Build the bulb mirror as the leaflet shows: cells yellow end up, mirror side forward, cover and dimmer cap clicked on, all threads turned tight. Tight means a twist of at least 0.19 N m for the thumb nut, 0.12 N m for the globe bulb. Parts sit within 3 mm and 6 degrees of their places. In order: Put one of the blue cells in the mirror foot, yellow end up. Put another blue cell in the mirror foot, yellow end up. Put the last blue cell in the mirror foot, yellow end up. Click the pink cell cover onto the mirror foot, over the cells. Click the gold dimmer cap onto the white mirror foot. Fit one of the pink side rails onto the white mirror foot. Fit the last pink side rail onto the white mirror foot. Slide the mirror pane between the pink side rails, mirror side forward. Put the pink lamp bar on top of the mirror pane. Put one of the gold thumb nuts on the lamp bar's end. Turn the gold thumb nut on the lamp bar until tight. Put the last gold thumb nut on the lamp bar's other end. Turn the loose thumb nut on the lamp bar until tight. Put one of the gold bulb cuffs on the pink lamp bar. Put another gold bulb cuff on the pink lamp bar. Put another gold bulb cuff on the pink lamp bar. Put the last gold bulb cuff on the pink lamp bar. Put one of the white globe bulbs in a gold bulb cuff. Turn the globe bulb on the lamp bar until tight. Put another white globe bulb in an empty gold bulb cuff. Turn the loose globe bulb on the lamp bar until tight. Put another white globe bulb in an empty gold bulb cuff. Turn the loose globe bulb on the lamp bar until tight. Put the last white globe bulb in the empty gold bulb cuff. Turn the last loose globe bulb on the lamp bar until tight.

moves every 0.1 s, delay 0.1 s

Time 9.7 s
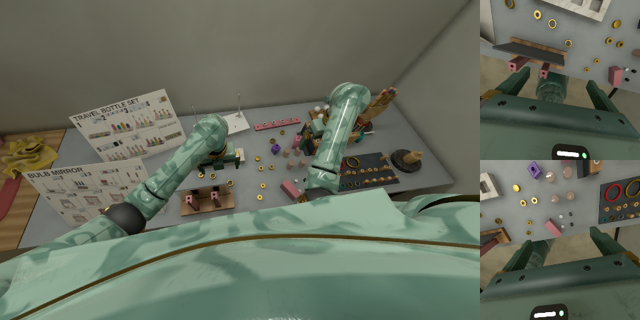C562 R575630338500600500598500518110e551602275 L484637317499600500598501518110e437597265 E490562

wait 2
R503499500500498498500
R508499501500494496500
R513498503500491493500
R518496504500487490500
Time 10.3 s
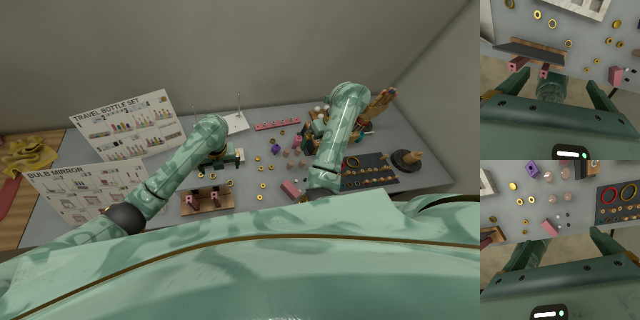C562 R578630338505600500597496523110e552602275 L485637317499600500598501518110e437597265 E490562

R523495505499483488500
R528493507498480485500
R532491509497477482500
R535488512496473479500
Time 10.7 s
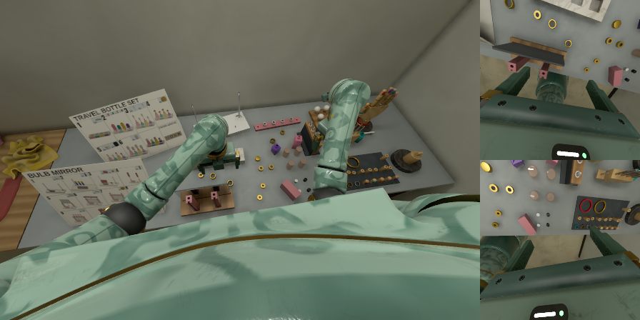C562 R588628341524597501585478549110e557603275 L485637317499600500598501518110e437597265 E490562

R538484515495470476500
R539480519493467474500
R538475523490465471500
R536471527487463468500e535495499
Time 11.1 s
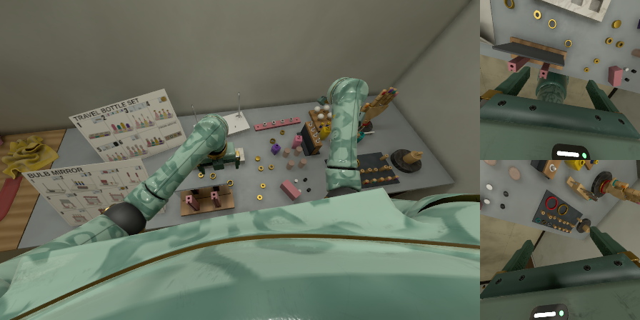C562 R605620348555583511541462583110e568602275 L485637317499600500598501518110e437597266 E490562

R532469531484461465500e538493498
R527468534482460462500e539492497
R519467537479459459500
R510469539476458456500
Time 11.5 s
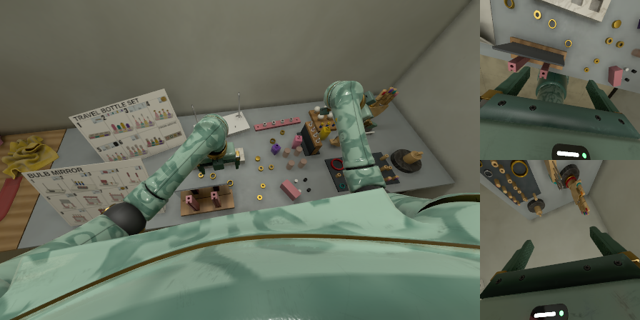C562 R618606363579551534470484594110e583599275 L484637317499600500598501518110e437597265 E490562

R501475539473458453500
R493484537472459451500
R485494534470459449500
R479506528469459447500
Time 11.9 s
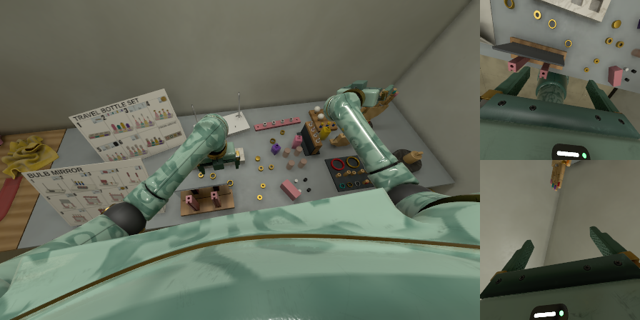C562 R618597379571517568436556553110e600593274 L485637317499600500598501518110e437597265 E490562

R473515521471458448500
R462517516476458452500
R447513512484458459500
R431504509491457467500e514480506
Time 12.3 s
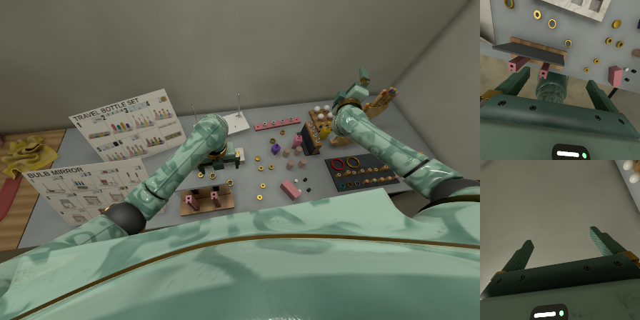C562 R603602389529510595485599494110e615581272 L484637317499600500598501518110e437597266 E490562

R419496504496456473500e508485509
R413492494499455476500e505487511
R413493482501455478500e504488512
R420494472503455479500 L500499499
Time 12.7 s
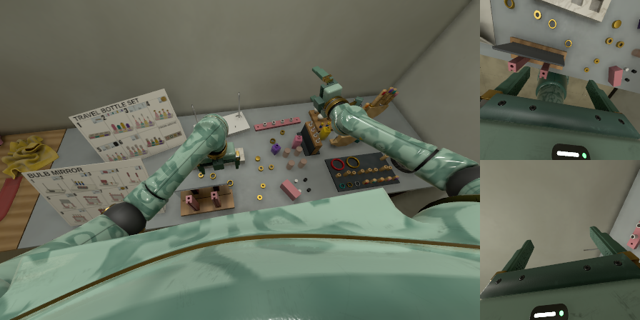C562 R569601389471515594532594495110e619574276 L485637317499600500598501518110e437597265 E490562

R430495464505456479500
R445493462506458479500
R463490464507461479500e504482511
R482489467507464478500e506477512
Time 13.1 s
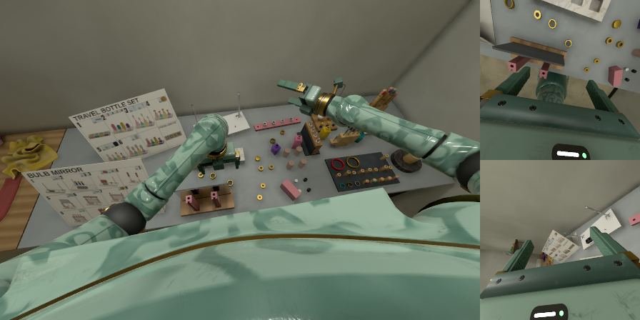C562 R542599375427527563555579529110e621568281 L485636316499600500598501518110e437597265 E490562

R500490471507467477500
R513492474506470476500
R523494477505474475500
R531496479504477474500
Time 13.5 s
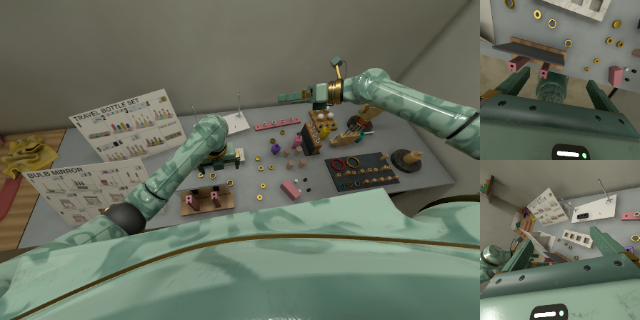C562 R543596362419551530557554562110e624558285 L484637316499600500598501518110e437597265 E490562

R539496481503479474500e508473502
R547496484501482475500e508475499
R557493487501486475500e509476495
R568490490500490475500e511476489
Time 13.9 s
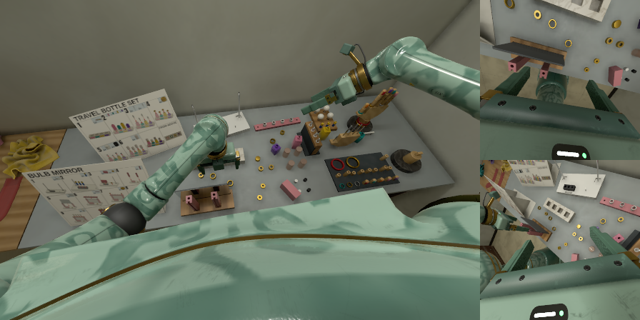C562 R562595354438578512553530580110e628547284 L485637316499600500598501518110e437597265 E490562

R579485491499494475500e512474485
R586481489499499476500e513474479
R589477484498503479500e513476474
R586475479497505481500
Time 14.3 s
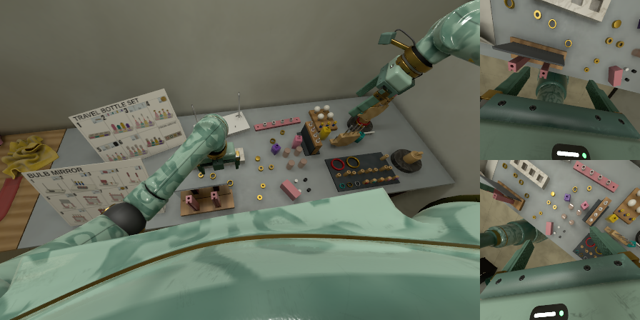C562 R597588349468595508555512583110e634536277 L484637316499600500598501518110e437597265 E490562

R577477476496505484500
R566479474496506487500
R556481474497506489500e506490476
R546484475497505491500e505494479
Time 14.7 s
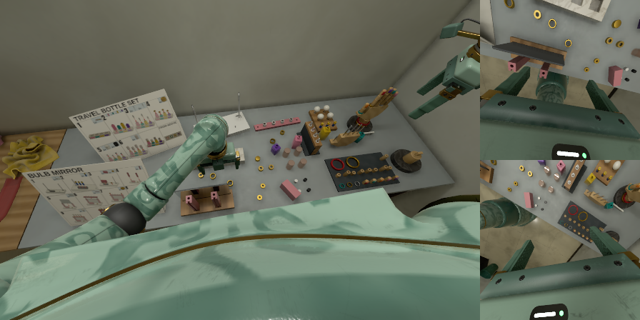C562 R628579338490599504563503578110e638528265 L484637316499600499598501518110e437597265 E490562

R536487478497504493500e503496484
R527489482498503495500e502496487
R519493487498503496500e501498491
R511495492e501500495
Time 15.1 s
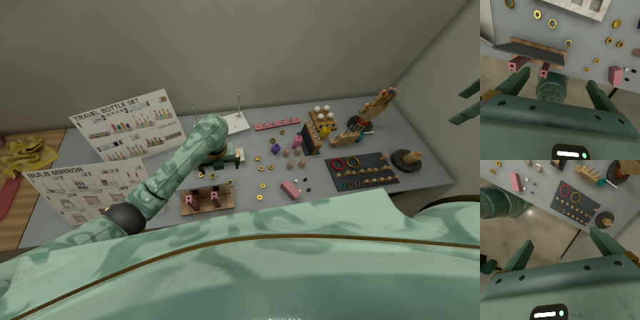C562 R643574329499600501567500574110e639525257 L484637317499600500598501518110e437597265 E490562

hold
hold
R500500500
hold
hold
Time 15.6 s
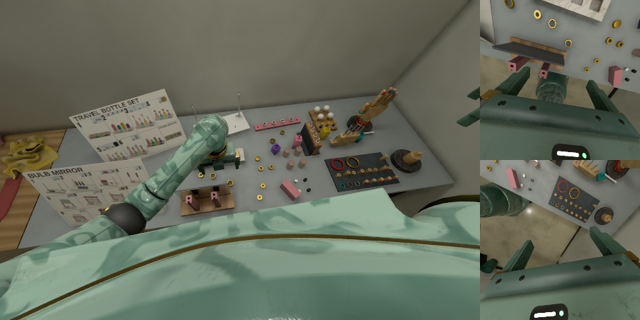C562 R645574327500600500568500573110e639525256 L484637316499600500598501518110e437597265 E490562

L492498497
L481496493
L469493487
L458490483e455497489
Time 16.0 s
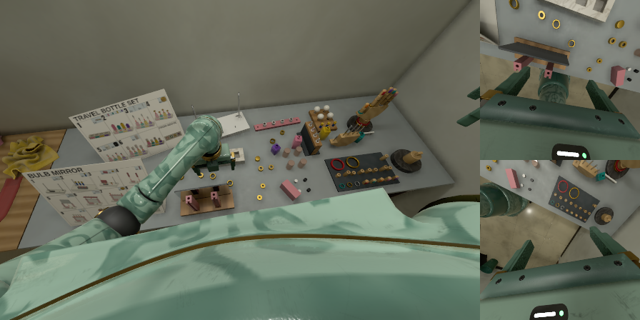C562 R645574327500600500568500573110e639525256 L479636314499600500598501518110e433598264 E490562

L452490480e447492488
L450490480e450490482
L451489480e455489478
R500500499 L451489480e458488475
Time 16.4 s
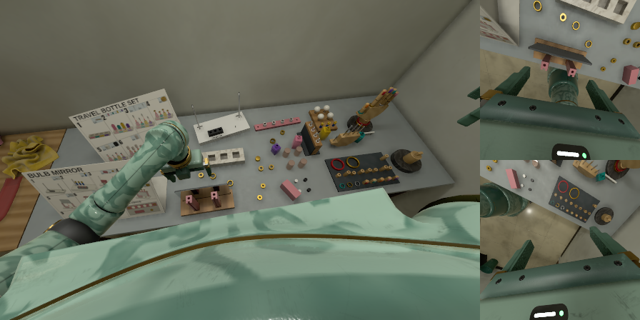C562 R645573327500600500568500573110e639526256 L459631306500600500598500518110e413595257 E490562

L451490480e460486472
L450490480e462484470
L450489480e464482468
L451489480e467480466
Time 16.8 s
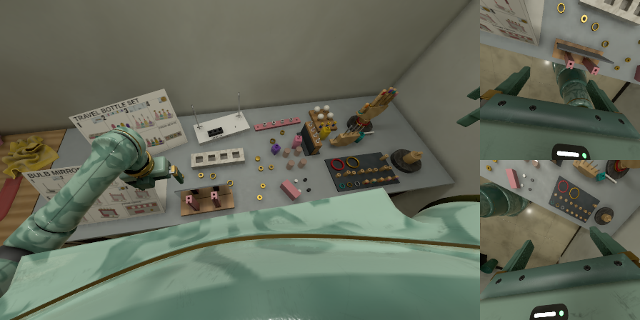C562 R645574327500600500568500573110e639525256 L437626298500600500598500518110e396590245 E490562

L450489480e470477464
L450490480500500500500e473475463
L451490481e476473463
L451490481e479471464
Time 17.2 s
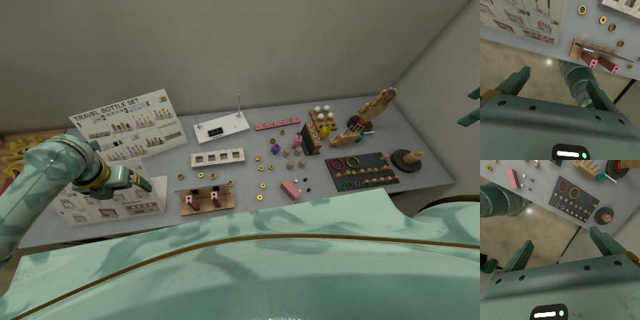C562 R645573327500600500568500573110e639525256 L416621290500600501598500517110e383580229 E490562

L454490481e484472467
L458491483e490477471
L468493487e495484479
L478495491e498491486
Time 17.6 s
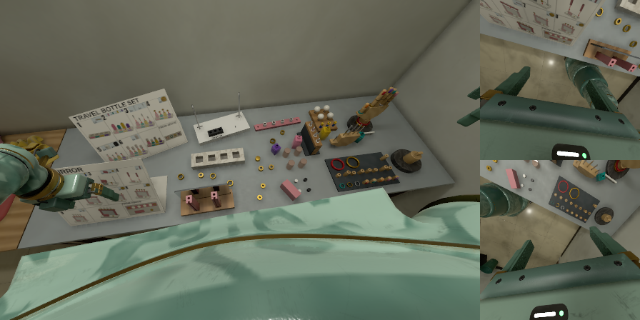C562 R645573327500600500568500573110e639525256 L397617282500600501599500517110e376569214 E490562

L489498495
L496499498
L499500500
hold
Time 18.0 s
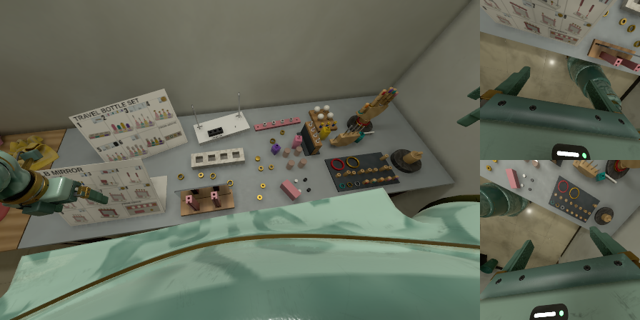C562 R645573327500600500568500573110e639525256 L393616281500600500599500517110e375566210 E490562

hold
B501498506
B502493518
B503488533
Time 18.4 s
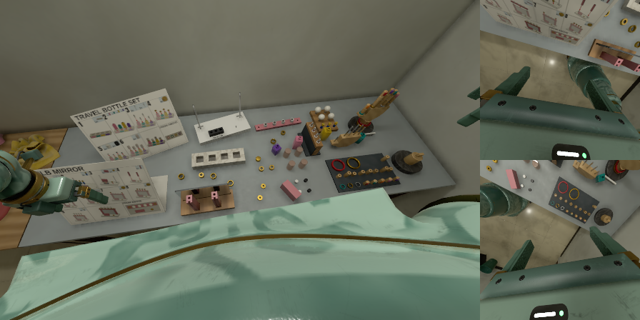C562 R645573327500600500568500573110e639525255 L393616281500600500598500517110e375566212 E490562

B505483546
B507478557
B508475565
B509474570
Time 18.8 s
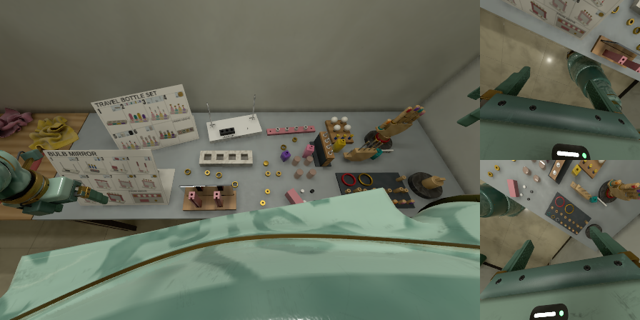C562 R645573327500600500568500573110e639525252 L393616281500600500598500517110e373566213 E490562

B509474571
B509475569
B508476563
B506479554
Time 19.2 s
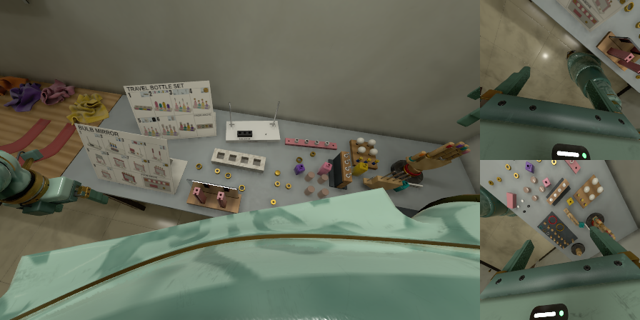C562 R645573327500600500568500573110e638525252 L393616281500600500598500517110e373566213 E490562

B505484542
B503489529
B501495514
hold
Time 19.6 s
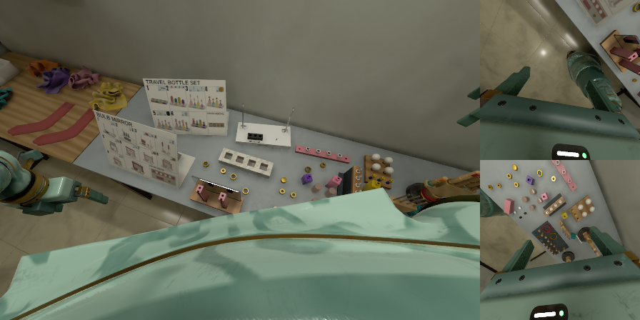C562 R645574327500600500568500573110e639525255 L393616280500600500598500517110e374566211 E490562

hold
hold
hold
hold
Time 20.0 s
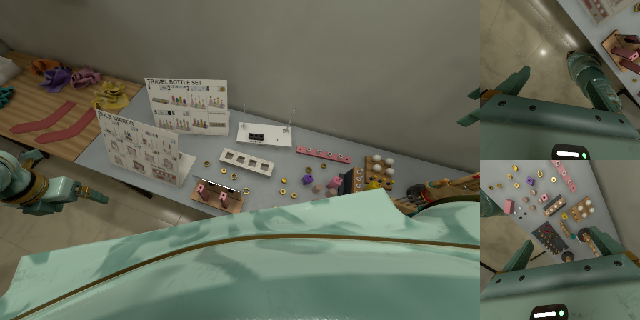C562 R645573327500600500568500573110e639525256 L393616281500600500598500517110e375566211 E490562

R500501500 L500501500e497497500
R499504499 L499505499e493491502
R499508499e500504500 L499509499e489488502
R500513500e500506500 L500512500e490491503
